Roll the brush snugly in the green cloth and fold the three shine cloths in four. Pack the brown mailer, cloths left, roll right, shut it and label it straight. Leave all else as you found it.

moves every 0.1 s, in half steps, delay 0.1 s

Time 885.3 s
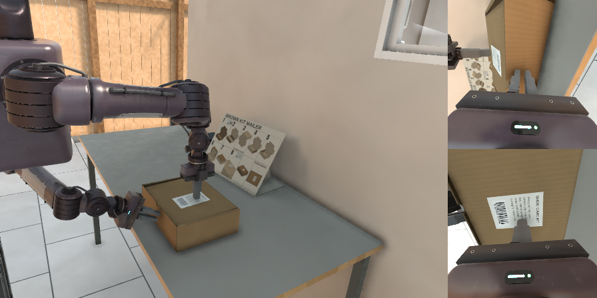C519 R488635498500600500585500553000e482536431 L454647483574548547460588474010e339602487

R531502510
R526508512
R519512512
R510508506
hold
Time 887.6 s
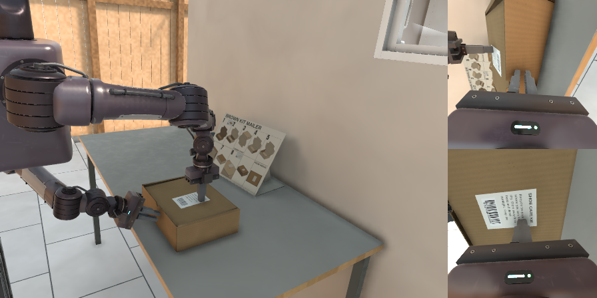C519 R488639498500600500585500553000e482538431 L454647483574547547460588474010e339602487

R481500485
R478500486
R478500486
R478500486
R478500486
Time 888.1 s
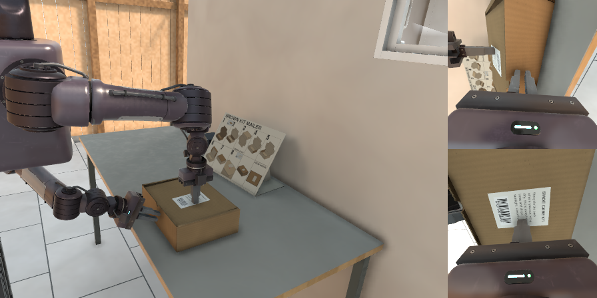C519 R483639494500600500585500553000e484538427 L454647483574548547460588474010e339602487

R480500487
R480500487
R480500487
R480500487
R481500488
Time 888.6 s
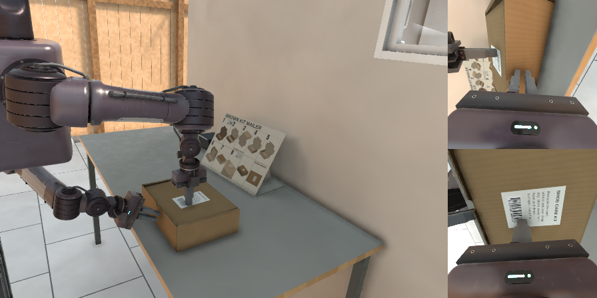C519 R478639491500600500585500553000e486539424 L454647483574548547460588474010e339602487

R483500489
R483500489
R483500489
R486500489
R489500491
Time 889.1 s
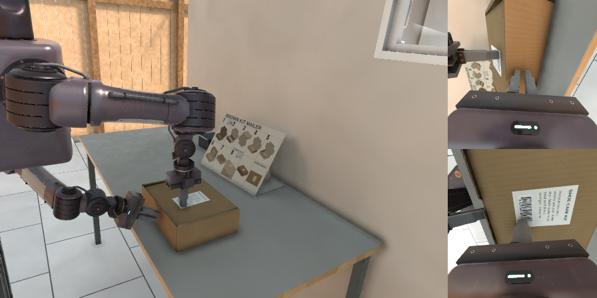C519 R474639489500600500585500553000e487539423 L454647483574547547460588474010e339602487

hold
R497500498
hold
hold
R497478498500500500510 L485492498500500500503
R497458498500500500515 L472484496500500500509
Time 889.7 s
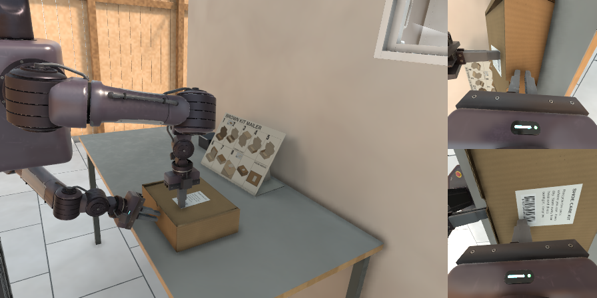C519 R473638488500600500585500553000e487539422 L453646483574548547460588474010e338602487

R498450499 L468478501
R499454497498500499522 L474474512500500500518
R505456492e504464493 L477466521
R511458483500500500511e509450486 L478460531500500500510
R516460475e509442478 L473452540
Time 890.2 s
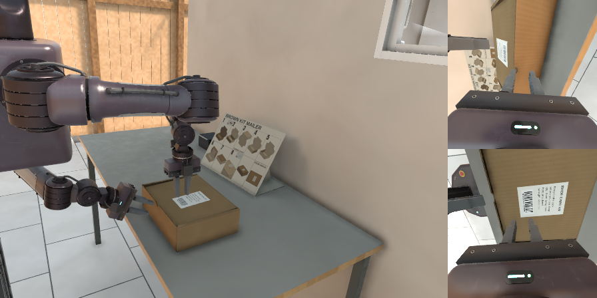C519 R474625486500600500585500553036e489529419 L446638487574548547460588474038e331599492

R520462465500500500512e509450470 L469448545500500500511
R525464457e512466458 L467446552
R528466452500500500512e513476449 L466444557501500498511
R529470450 L467448560
R529474447500500500511e508478450 L466454561500500500511
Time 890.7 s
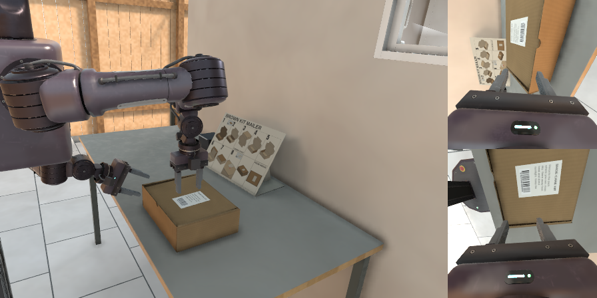C519 R481616475500600500585499553060e492520407 L437624502575548546460588474060e321591506

R528476449e505474451 L463460562
R527478451500500500510 L464464560501498498509
R524480451 L466466561
R525482449500500500509 L466470561502500501509
R526484448 L466472561
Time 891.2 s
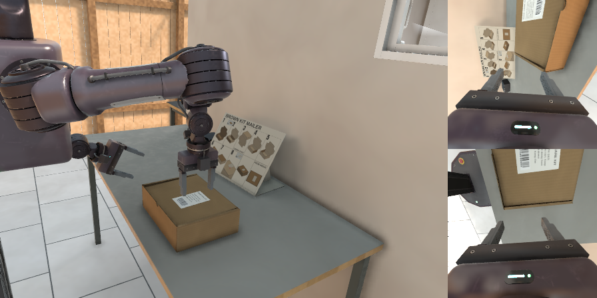C519 R489610461500600501585499553089e493515392 L428614519574548547460588474089e313573526

R525486449499500502508 L467474560500500500509
R524486451 L468476558
R523488453498500499507 L469482556500500500506
R523492453e494492461 L473484554
R521494456500500500505 L474486552502498501506
